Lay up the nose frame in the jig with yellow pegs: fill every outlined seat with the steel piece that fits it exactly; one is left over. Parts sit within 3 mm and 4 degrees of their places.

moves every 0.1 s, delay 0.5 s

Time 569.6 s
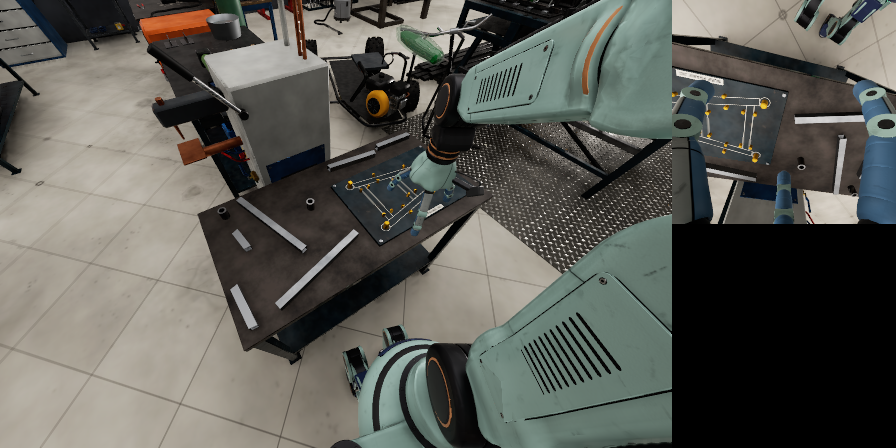C556 R552609338500600500403500474142t500418647i571541647m429541647e549506261

hold
B504501505
B514503519
B528505536
B540508552
B547510561
B549510563
B546510560
B538508550
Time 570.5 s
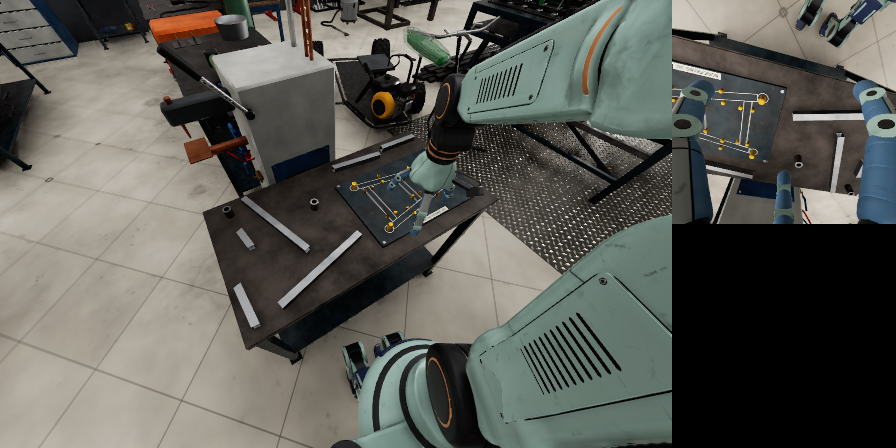C556 R552609339499600501403500474142t500418647i571541647m429541647e550506261

B527506536
B513503518
hold
hold
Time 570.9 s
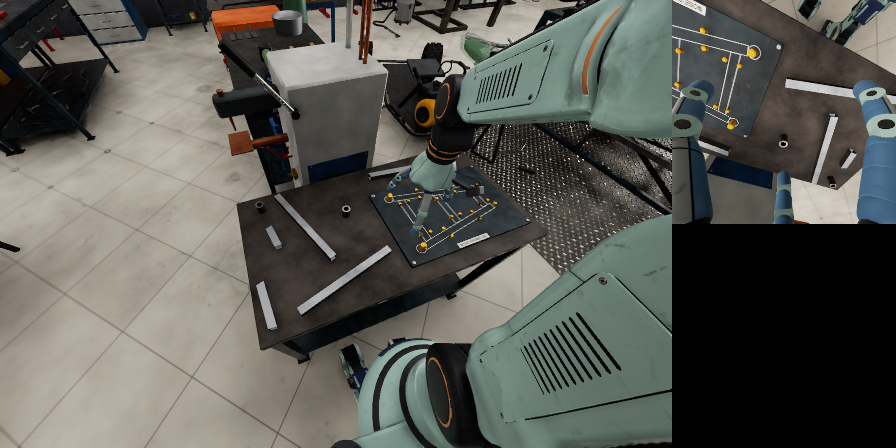C556 R552609338500600500403500474142t500418647i571541647m429541647e551506258

hold
hold
hold
hold
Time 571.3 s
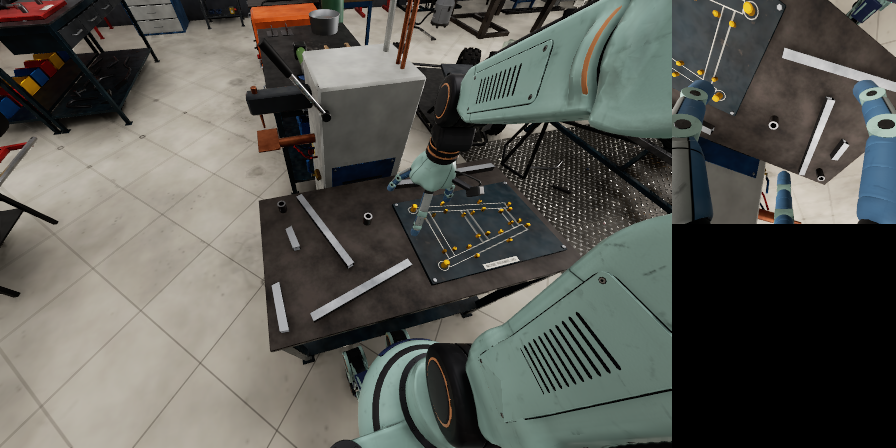C556 R552609338500600500403500474142t500418647i571541647m429541647e550506260

hold
R498508502t500508500i493496500m507496500
R496517506t500512500i490494500m510494500
R494528510t500511500i490495500m510495500
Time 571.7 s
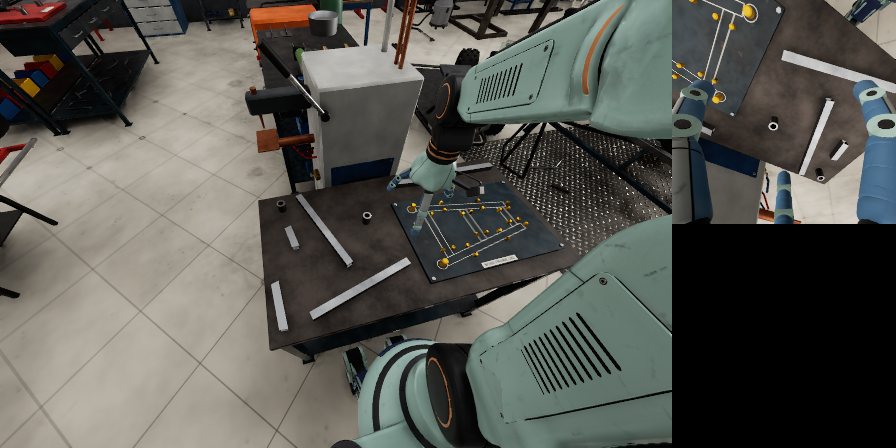C556 R552609338500600500403500474142t500418647i571541647m429541647e549506261

R492539513500501500500t500508499i491495499m509495499
R489549517t500506500i491495500m509495500
R487556521t500505500i491494500m509494500
R485559523501501500500t500506500i490494500m510494500
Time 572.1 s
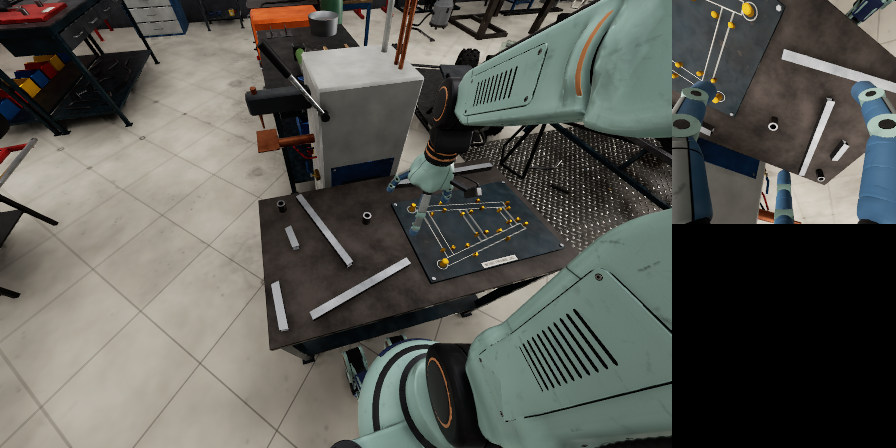C556 R551611339500600500403500474139t500423647i567538647m433538647e549506262

R483557526t500507500i490494500m510494500
R479546533501502500500t500508500i490494500m510494500
R475534539t500508500i490494500m510494500
R473519542501502500500t500508500i490494500m510494500
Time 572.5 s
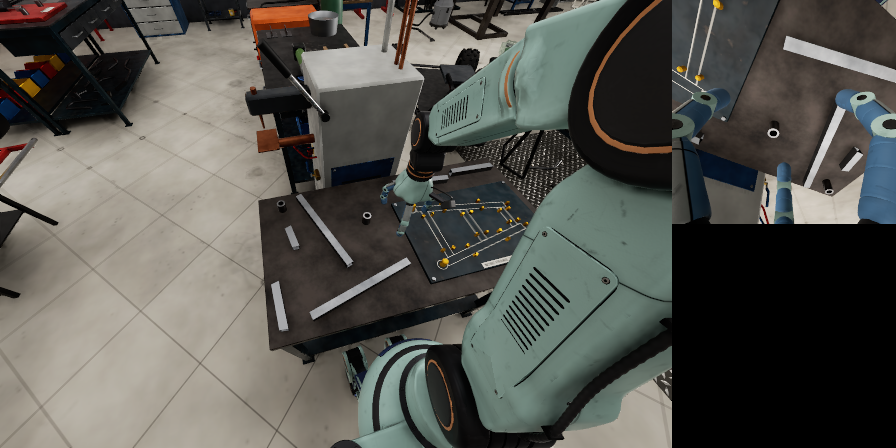C556 R548626344500600500403500475115t500433647i556533647m444533647e549510276

R475508540t500508500i490494500m510494500
R483507527501501501500t500509500i495498500m505498500
R492511513t500511500i495497500m505497500
R498508504t500512500i496498500m504498500
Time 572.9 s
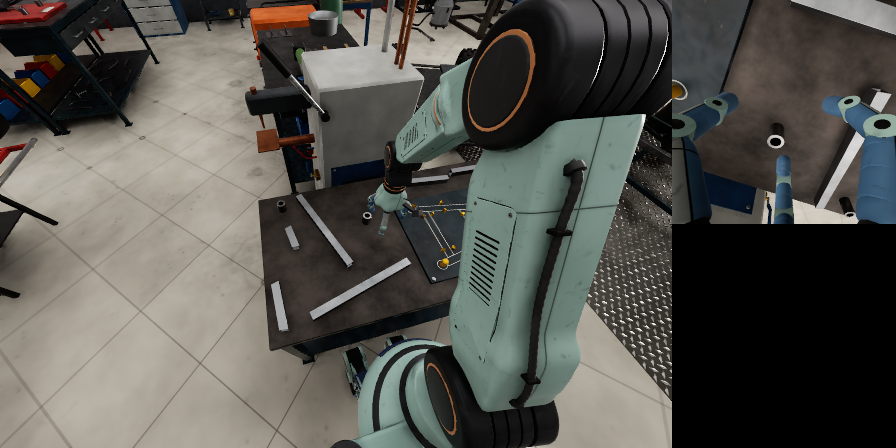C556 R539652358500600499403500477089t500443647i543525647m457525647e545522299

Rt500501499i497498499m503498499
R500499500t500505499i491495498m509495498
Rt500502500i498499500m502499500
Rt500509499i493496498m507496498
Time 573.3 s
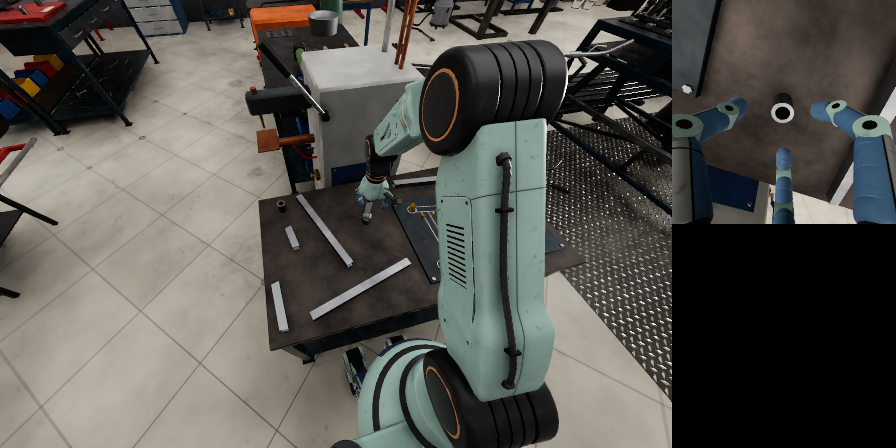C556 R530657372500600499402500479067t500453647i534520647m466519647e541532311

Rt500503501i504502501m496502501
R500505500
R500515500t500499501
R500522500
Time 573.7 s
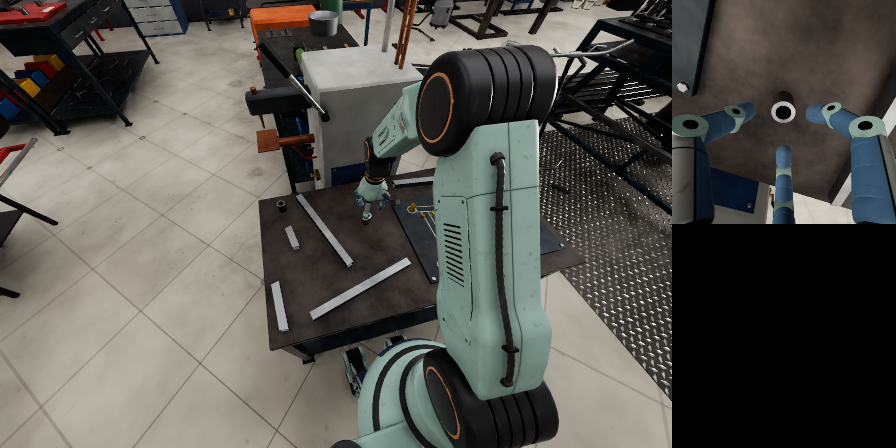C556 R530658373500600500402500479053t500461646i528516646m472516646e540534312

R500524499
R500520500
R501514500
R501507500
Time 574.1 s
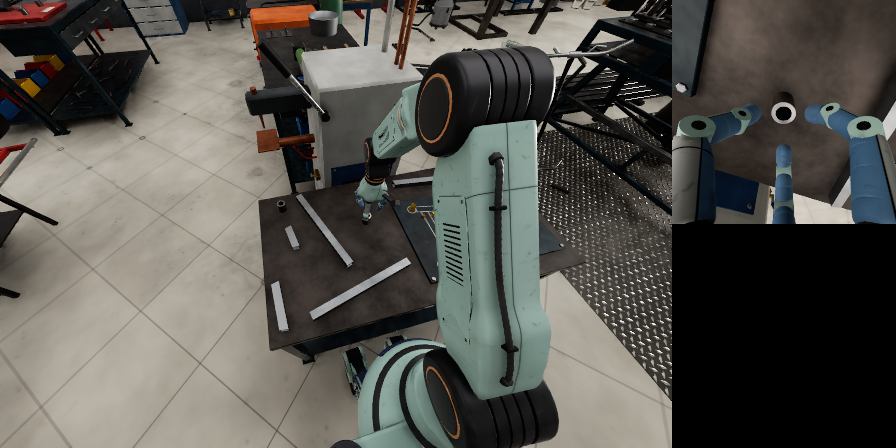C556 R530660373500600500402500479052t500465647i529517646m471517646e540534312

R500503499
hold
hold
hold
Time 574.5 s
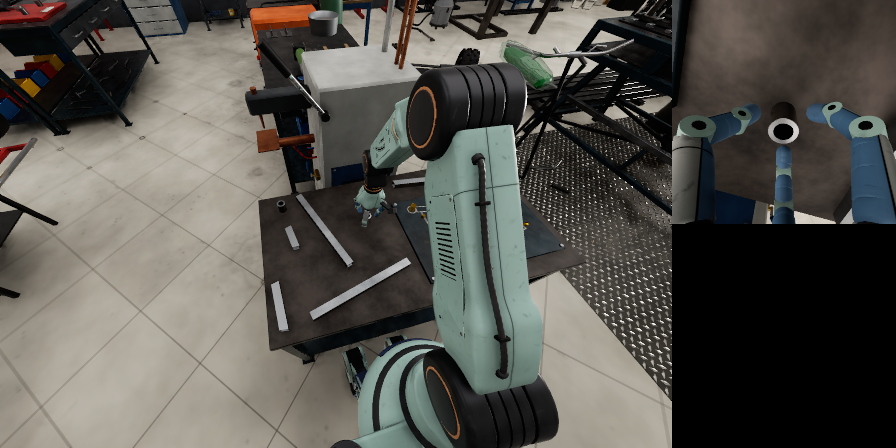C556 R530669373500600500402500479054t500465647i530517647m470517647e540539317

Rt500513500i489494500m511494500
hold
Rt500512500i489494500m511494500
Rt500504498i495497498m505497498
Rt500508497i490494496m510494496
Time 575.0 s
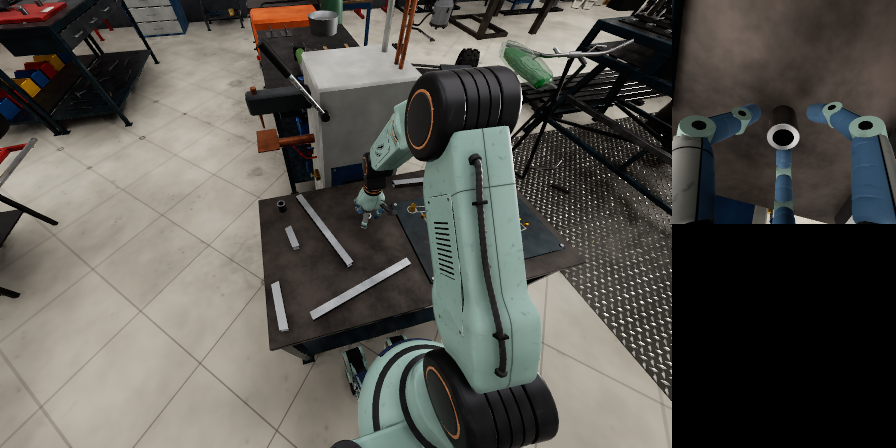C556 R530670372500600500402500479054t500465647i530517647m470517647e539540318

hold
Rt500508497i491495496m510494495
Rt500508497i491495496m510494495
hold
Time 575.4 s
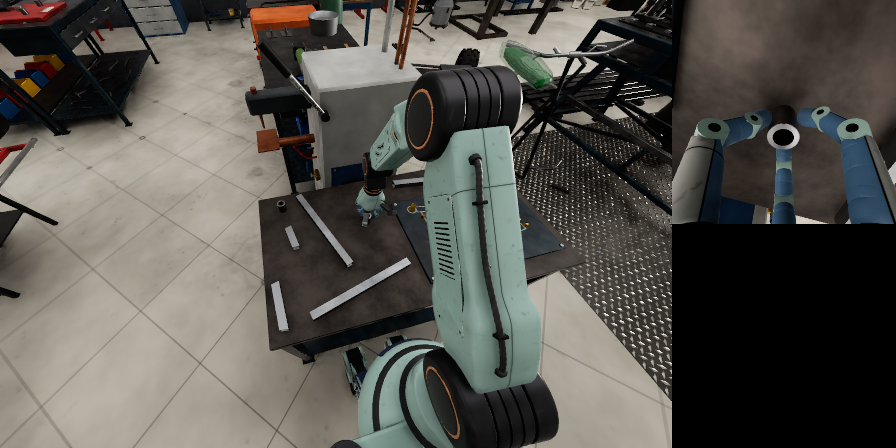C556 R530670372500600500402500479031t500477647i520512647m479512647e539540318

hold
R500498500
R500496500
R500491500
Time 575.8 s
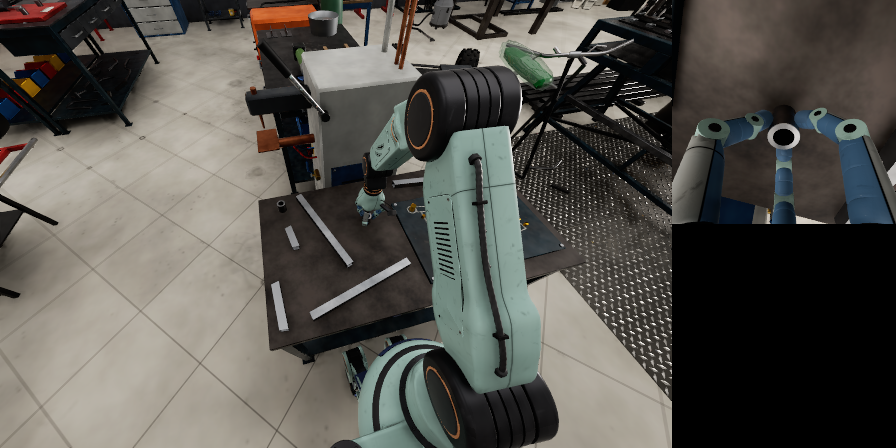C556 R530670372500600500402500479027t500479646i518510646m481511646e539540318

R501485500
R502477498500501499500
R506469495500503500500t500509496i489494495m511493495
R518468486500507500500t500511496i488493494m513492494
R531473477500510500500t500512495i486492493m515491493
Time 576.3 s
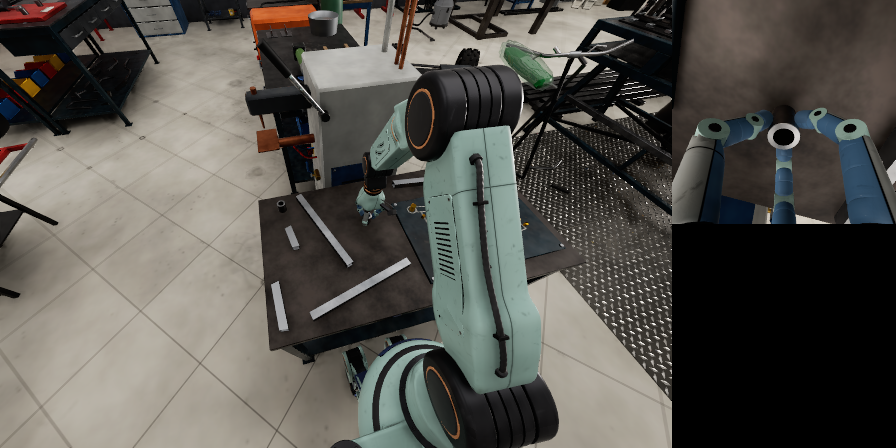C556 R530670372500600500402500479027t500479646i518510646m481511646e539540317

R541481470499514500500
R546490466499516500500i487491493
R548496463500517500500
R548498463500517499500
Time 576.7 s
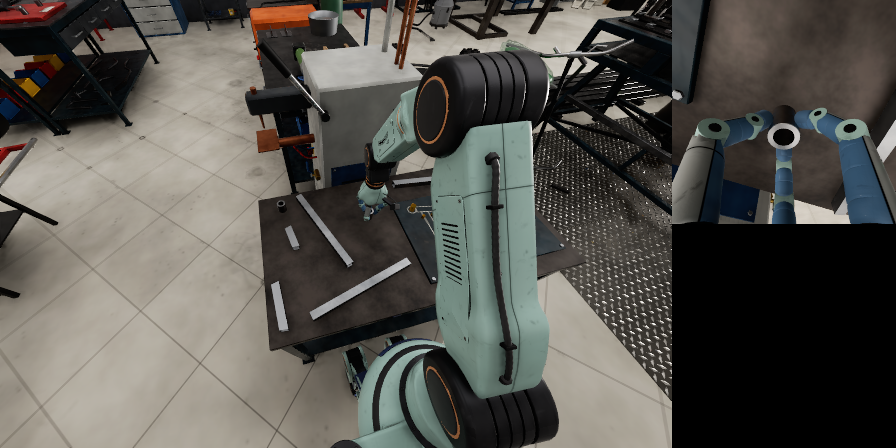C556 R531662372500600500402500480027t500479646i518510646m481511646e541534312

R549499462499517499500
R549500463499517500500
R549501463499517500500
R548501464499517499500
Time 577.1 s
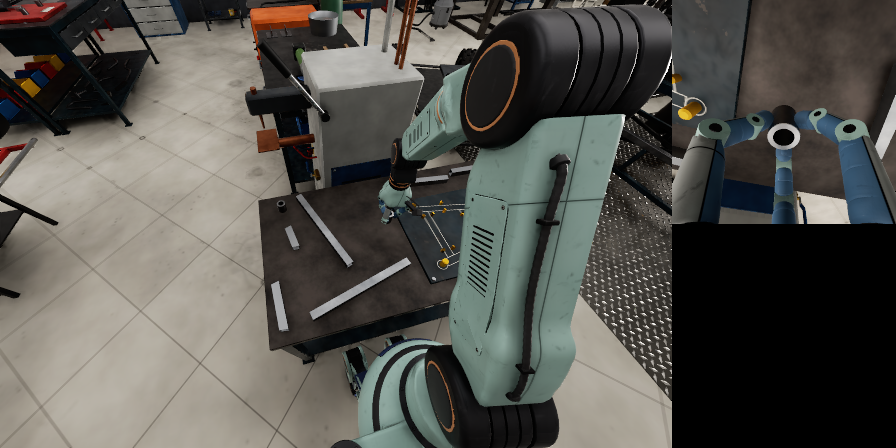C556 R548652360500600500400500500026t500479646i517511646m481511646e548524302

R543503468499515499500
R536506473500513499500
R524510482500508499500
R512512491499504499500
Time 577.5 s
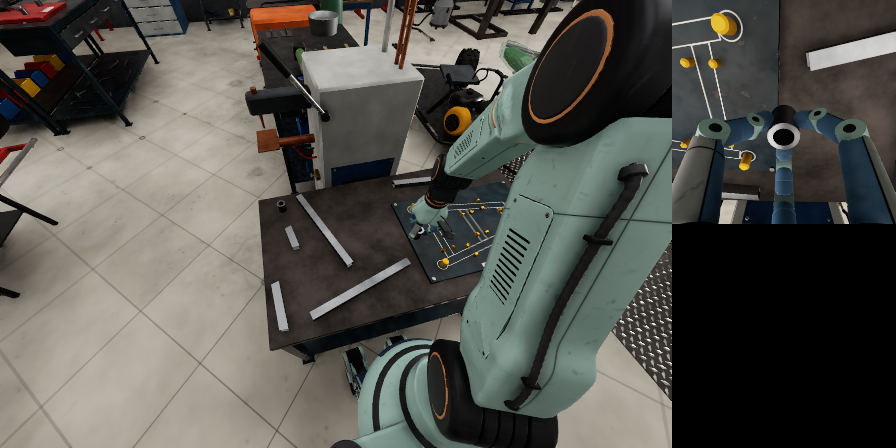C556 R569651343499600501403499526026t500479646i518510646m481511646e557518293

R504508497
hold
hold
R500500500
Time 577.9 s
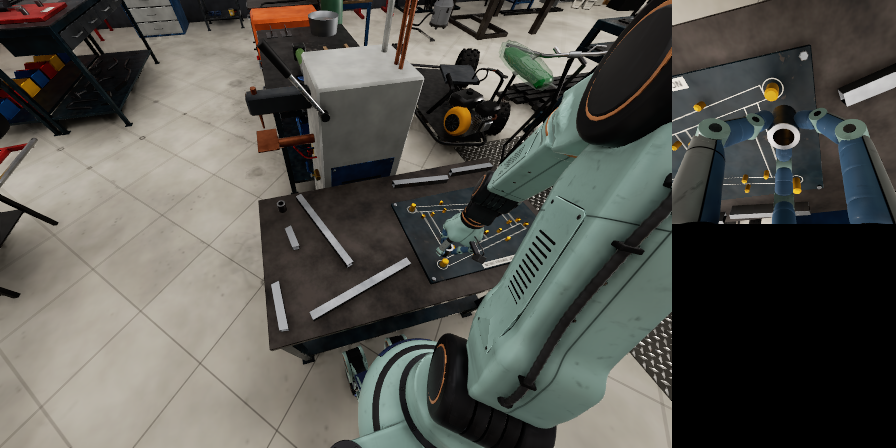C556 R586652331499600500411499545026t500479646i518510646m481511646e564516289

R500502501
R499504501
R499505500499500500500
R499505499
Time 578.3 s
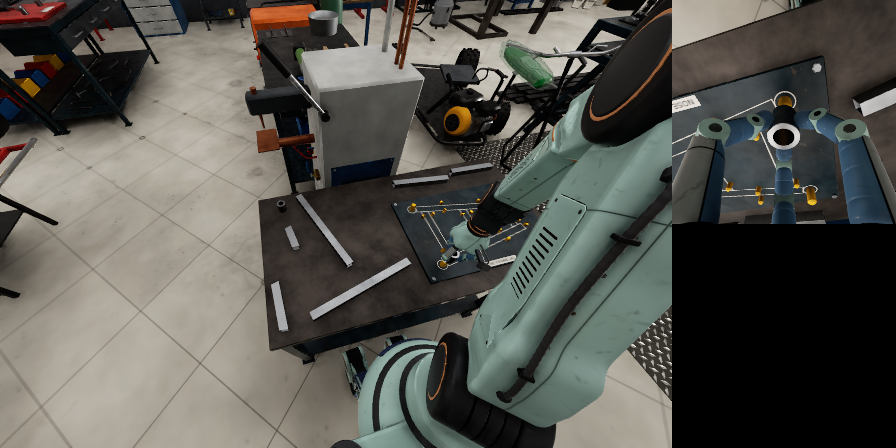C556 R591656327500600500414500550026t500479646i518510646m481511646e566518291

R499505500499500500500
R500505500
R500506500
R500506500
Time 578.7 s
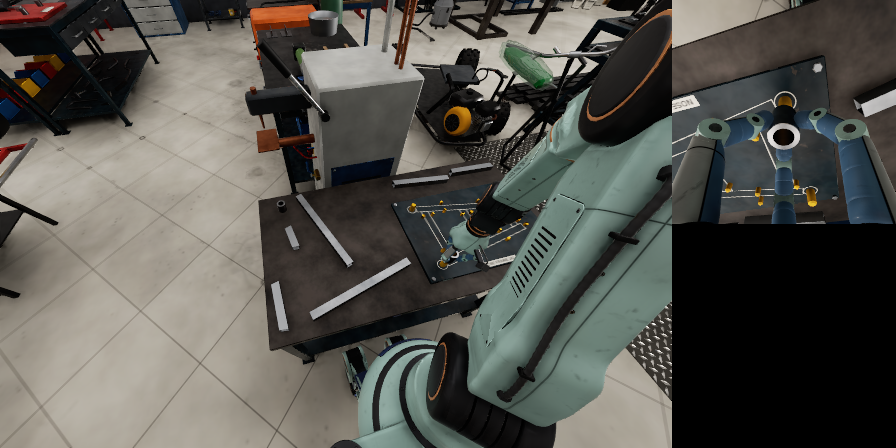C556 R591657327500600500413500550026t500479646i518510646m481511646e567518292

R500505500
R500505500
R500505500
R500505500
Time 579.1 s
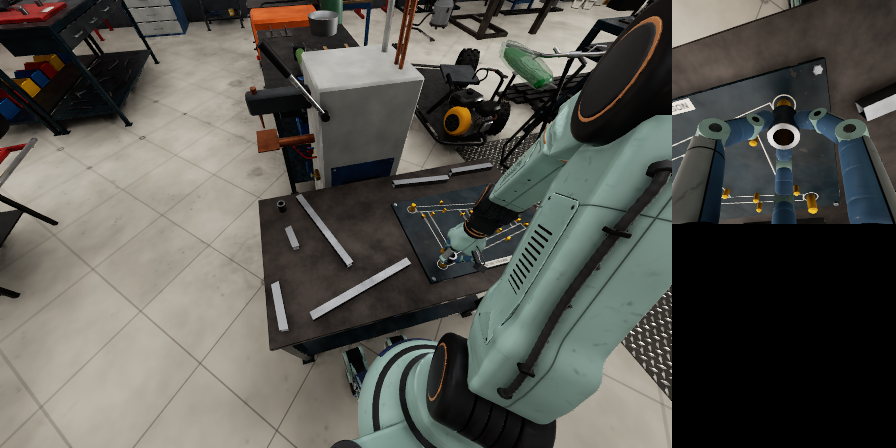C556 R591659327500600498413501550026t500479646i518510646m481511646e568520294

R500505500
R500505500
R500505500
R500505500
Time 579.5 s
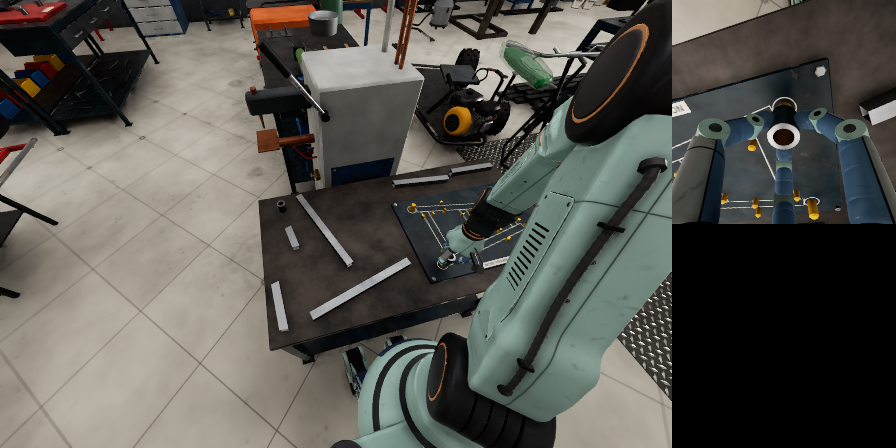C556 R591662327500600498413501550026t500479646i518510646m481511646e569521296

R500506500
R500506500
R500505500
R500503500
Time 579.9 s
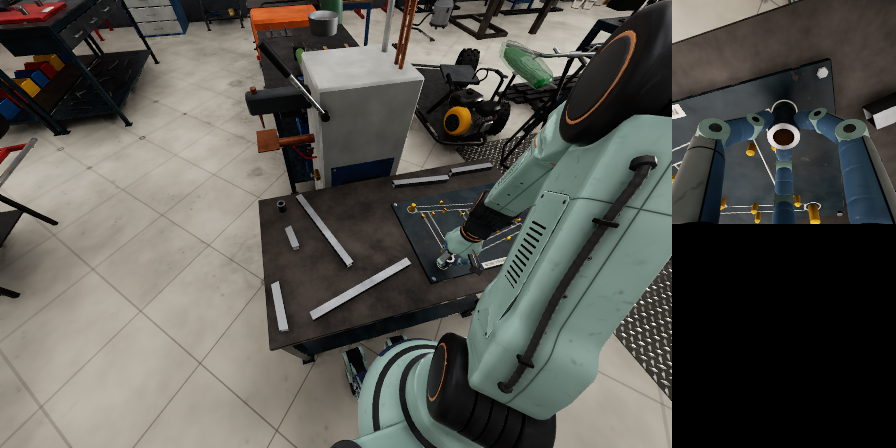C556 R591664327500600498414501550026t500479646i518510646m481511646e569523298

hold
hold
Rt500508497i491494496m509494496
R500501500t500502499i498499499m502498499
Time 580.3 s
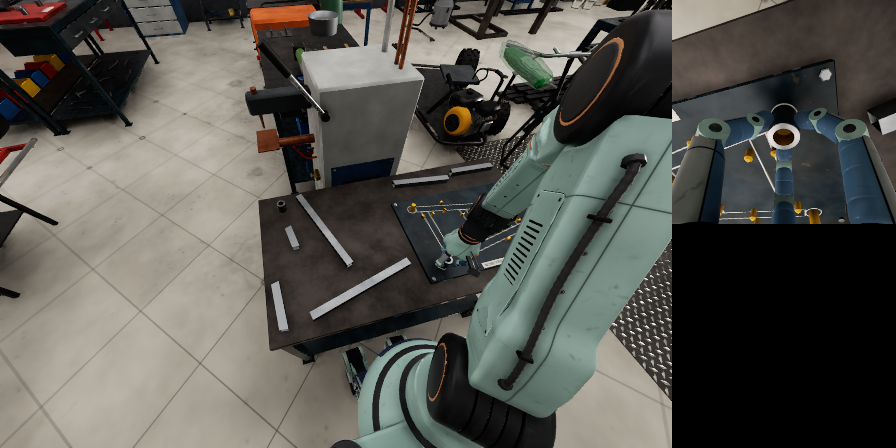C556 R591667327500600498413501550026t500479646i518510646m481511646e570525300

R500500500t500498500i501501500m499501500
R500499500t500496500i503502500m497502500
R500497500t500493500i506503500m495503500
R500492500t500488500i512507500m489506500
R498484500i509505500m491505500
R494477502t500494500m494503500
R479476508
R463479516i501501500
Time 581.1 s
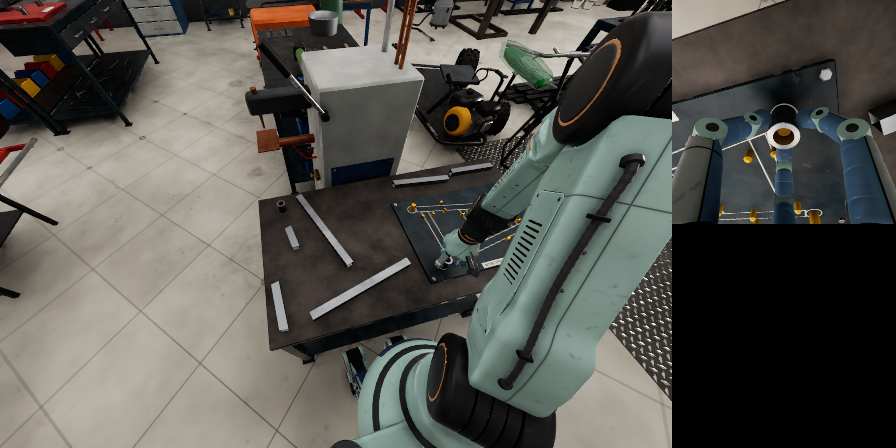C556 R591667327500600498413501550032t500476646i520512646m479512646e570525300

R450486522500501500500i501501501
R443493525
R438498526
R438500526501500501500
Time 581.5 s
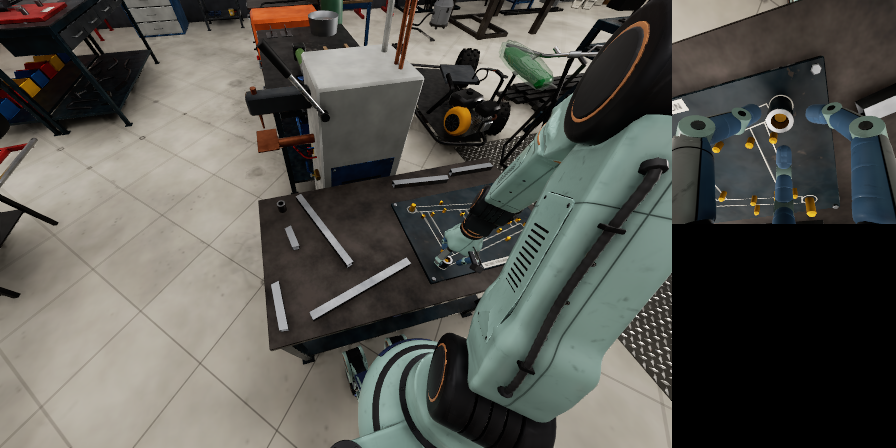C556 R589661328500600499413501550053t500465646i529517646m470517646e567521295

R439501526501501501500
R438500526
R438501526
R437501527501500501500
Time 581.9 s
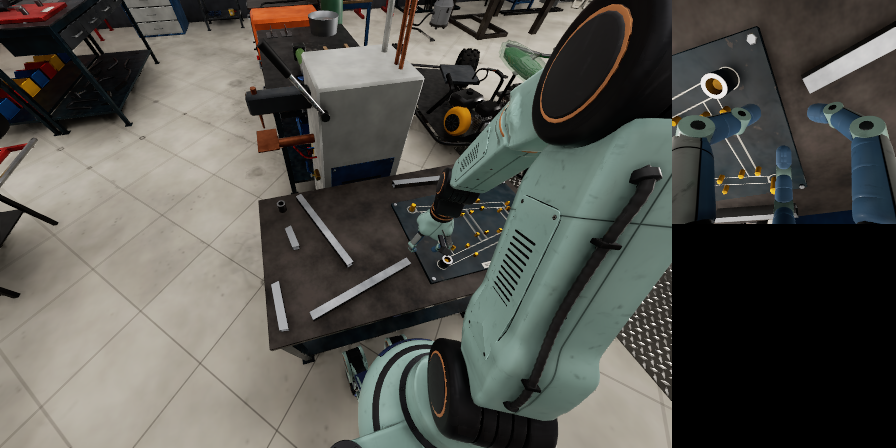C556 R566654338501600499414502551054t500465646i531518647m470517646e556518293

R438501526
R439501526501501502500
R438501527
R437501527
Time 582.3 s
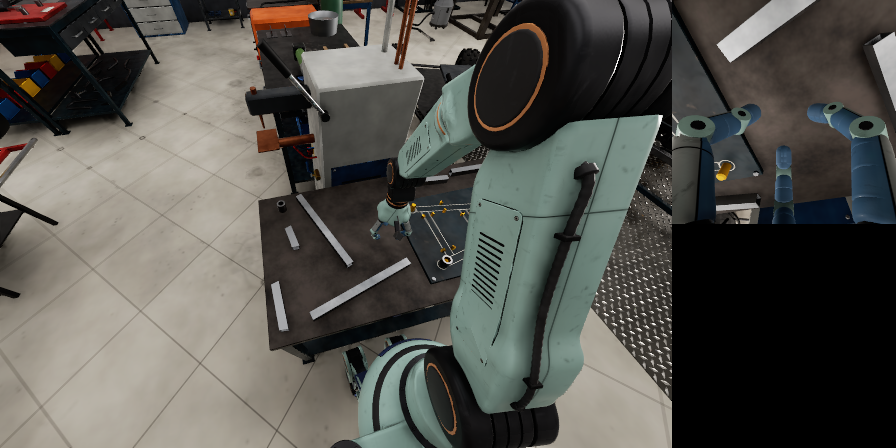C556 R539654348502600499414502552054t500465646i531518647m470517646e546521297

R438501527
R439501527501501501500
R438501527
R438501526
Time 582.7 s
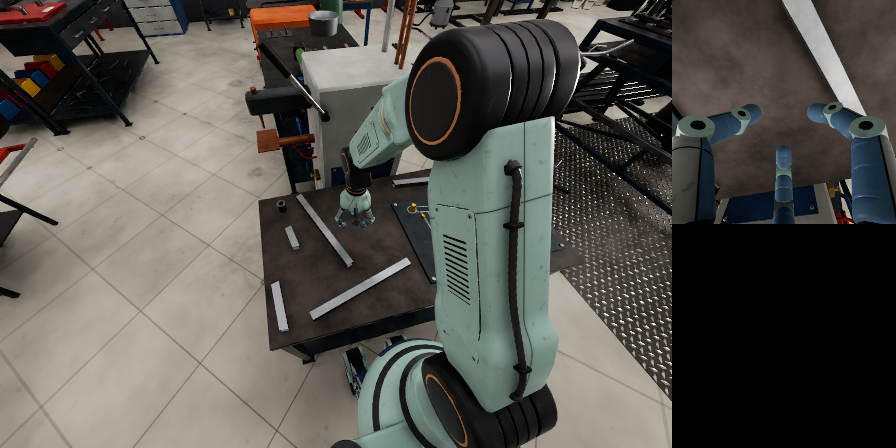C556 R516654358501600500415501552054t500465646i531518647m470517646e534527303

R438501526
R440502526500501501500
R445503524
R453505521
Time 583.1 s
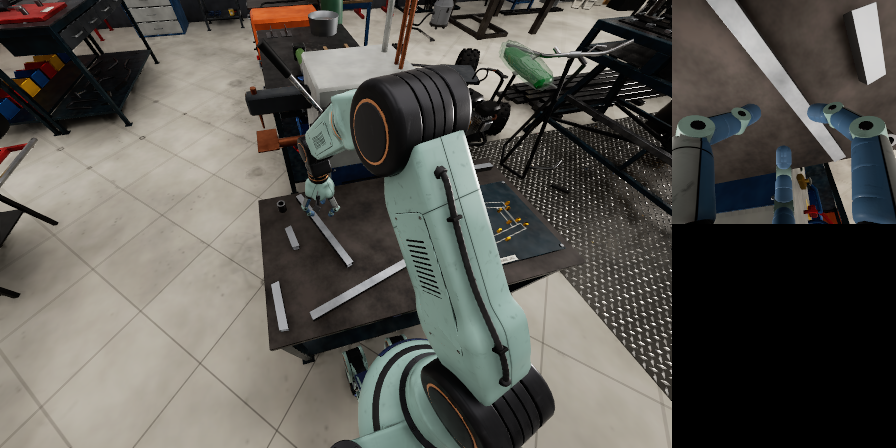C556 R485654371501600500415501553054t500465646i531518647m470517646e521538310

R470509513
R486513506
R496508503
hold
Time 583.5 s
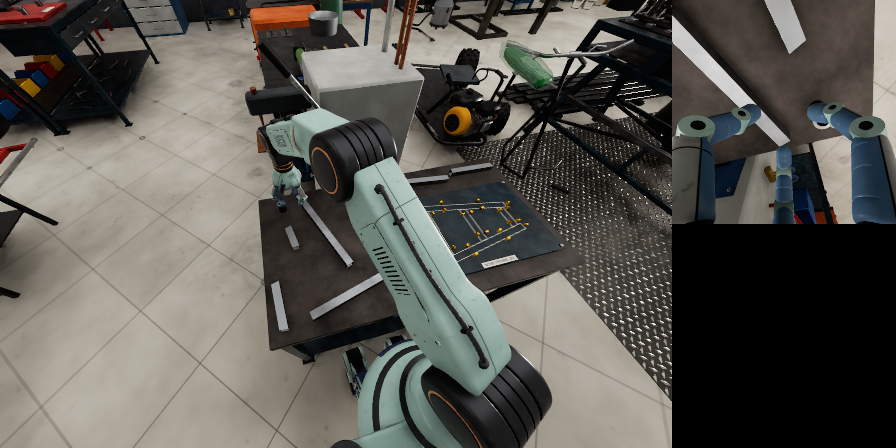C556 R459654381501600499416501554054t500465646i531518647m470517646e508556316

R500500501
hold
R500502500
R500510500
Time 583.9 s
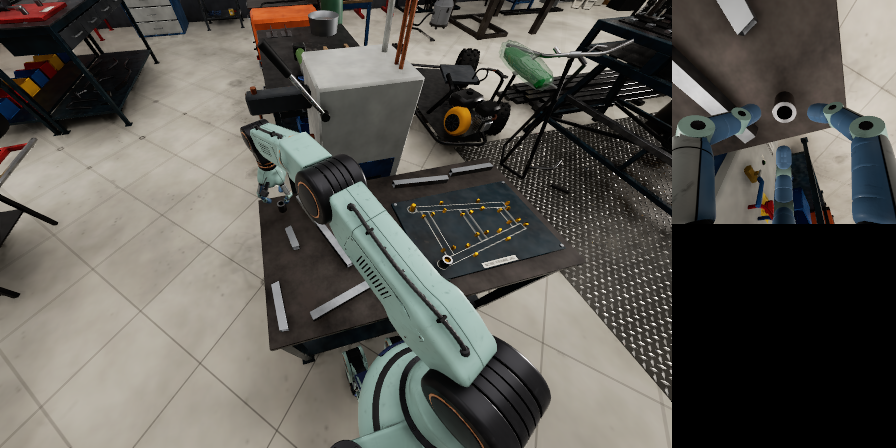C556 R447658386500600499416501554054t500465646i531518647m470517646e499575319

R500519500
R501523500
R501522500
R500516500
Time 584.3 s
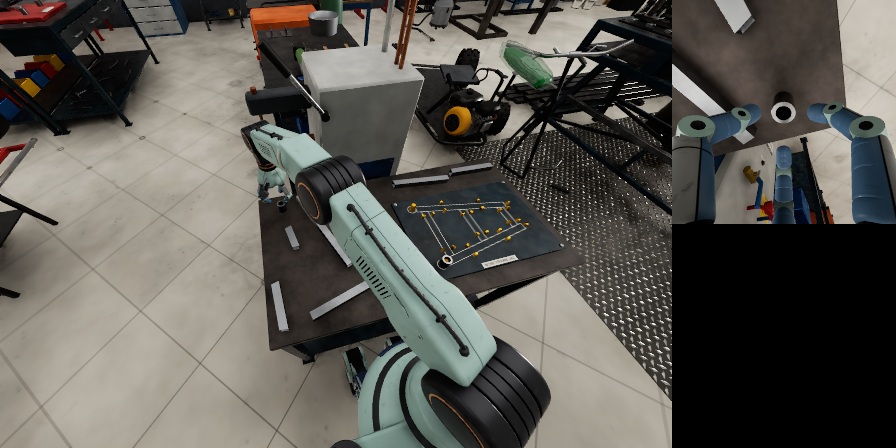C556 R447658386500600500416500554054t500465646i531518647m470517646e499576319

R500511500
hold
hold
hold
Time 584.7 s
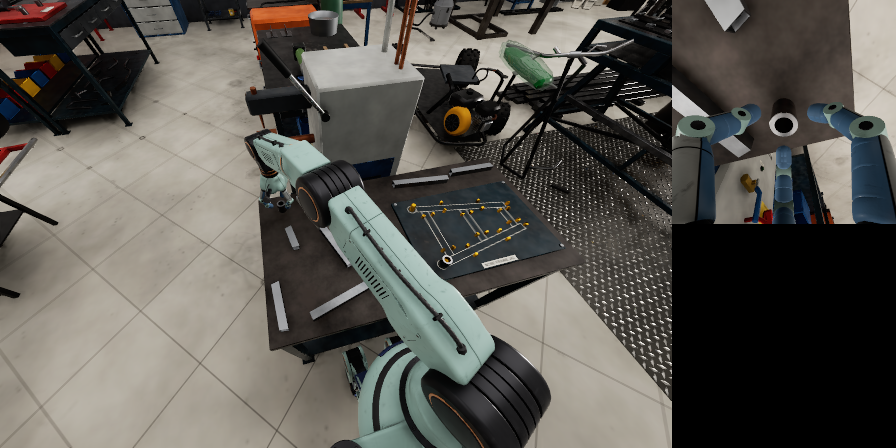C556 R447666386500600500416500554054t500465646i531518647m470517646e499579320

hold
Rt500506500i495497500m505498500
Rt500512500i489494500m510495500
Rt500512500i489494500m510495500
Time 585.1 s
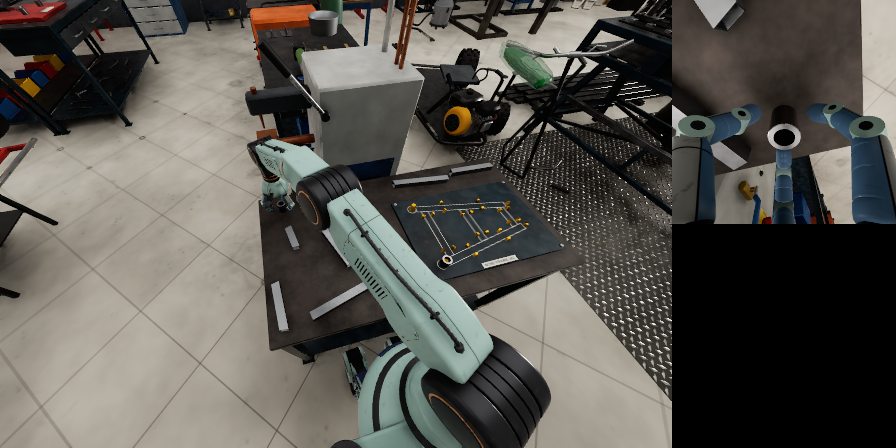C556 R448670386500600500416500554054t500465646i531518647m470517646e499582320

Rt500505500i496497499m504497500
Rt500504498i494496497m506497498
Rt500503500i497498500m503498500
Rt500503499i495497499m504498499
Rt500507497i490495496m509494496
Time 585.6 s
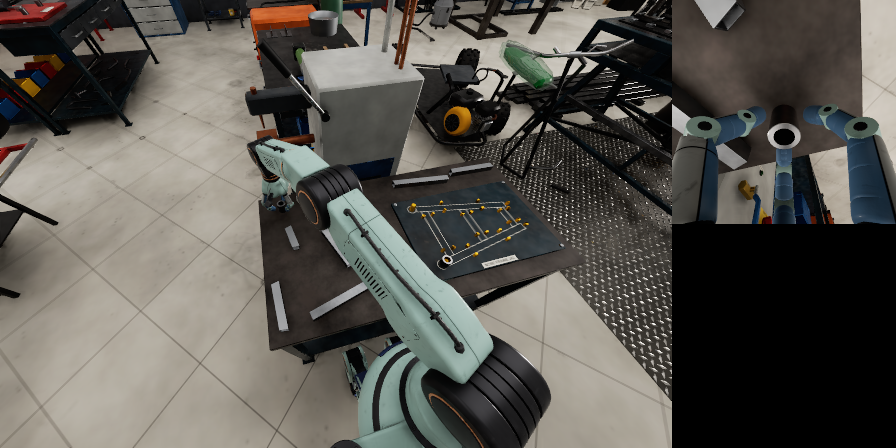C556 R447670386500600500416500554045t500470647i527516647m473515646e499582320

Rt500512495i484491492m515491492
Rm515491492
Ri486492493m515492493
hold
hold
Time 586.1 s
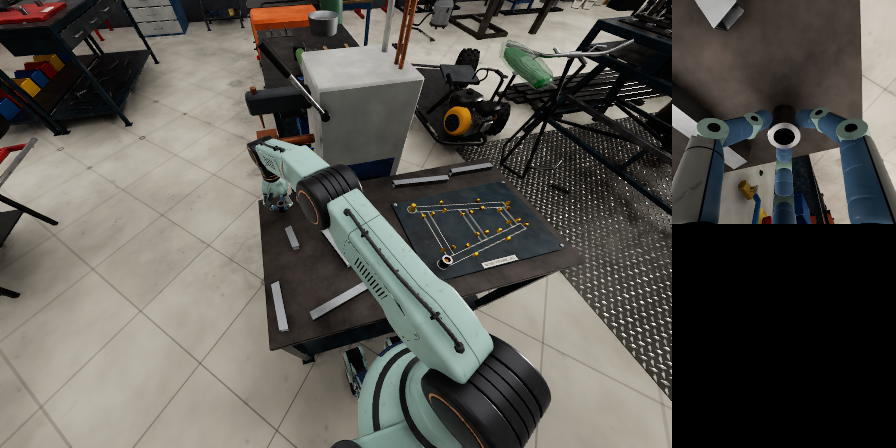C556 R447670386500600500416500554029t500478646i519511646m480512646e499582320

R500498500m514492493
R500496500
R500491500
R500484500
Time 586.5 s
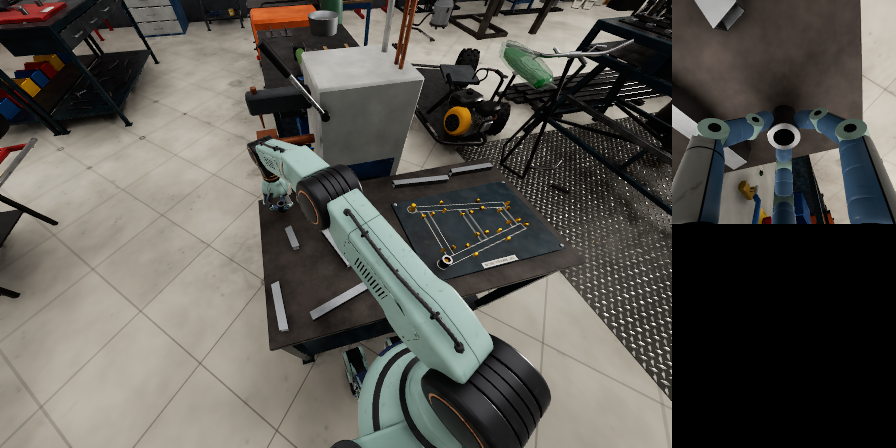C556 R447670386500600500416500554027t500479646i518510646m481511646e499582320

R504474500
R511468499500501500500
R528468499500502500500
R545473499500502499500
